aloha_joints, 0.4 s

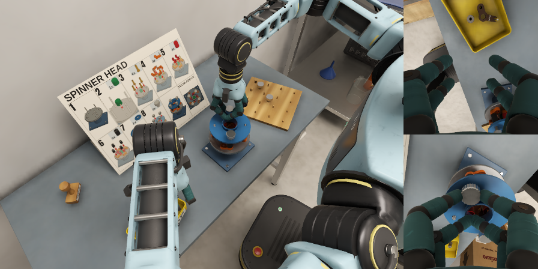R joints 101 23 -96 103 101 -82 -119, 414 -9 158, -3 8 -100, -96 -29 0, 17, tips 19 -16 129, 19 17 130, -19 5 126, -19 -4 125. L joints 128 72 -122 125 -79 87 25, 386 276 174, 0 0 -100, 91 -42 0, 46, tips 19 31 131, 19 -31 131, -19 -32 131, -19 31 131. Torso joints 663. Base. Camera 184 406 739, 36 -44 -82, -82 -57 -5
[2.235, 1.251, -2.136, 2.185, -1.373, 1.513, 0.440, 0.41, 0.019, 0.031, 0.131, 0.019, -0.031, 0.131, -0.019, -0.032, 0.131, -0.019, 0.031, 0.131, 1.754, 0.410, -1.681, 1.794, 1.768, -1.428, -2.076, 0.15, 0.019, -0.016, 0.129, 0.019, 0.017, 0.130, -0.019, 0.005, 0.126, -0.019, -0.004, 0.125, 0.663, 0.000, 0.000, 0.000]

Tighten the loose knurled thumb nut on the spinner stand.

[2.236, 1.252, -2.136, 2.188, -1.372, 1.514, 0.442, 0.41, 0.019, 0.031, 0.130, 0.019, -0.032, 0.131, -0.019, -0.032, 0.131, -0.019, 0.032, 0.131, 1.823, 0.405, -1.752, 1.798, 1.730, -1.378, -0.923, 0.02, 0.018, 0.023, 0.099, 0.019, -0.035, 0.075, -0.019, -0.035, 0.082, -0.019, 0.036, 0.082, 0.664, 0.000, 0.000, 0.000]
